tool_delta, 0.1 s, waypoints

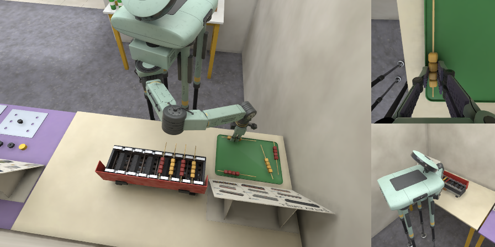R 303 956 555, 0 100 0, -12 0 -99, 18. Base. Camera 985, 2 83 56, 100 -2 0

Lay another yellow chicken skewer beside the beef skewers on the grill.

R500500493499500499497 B500500500
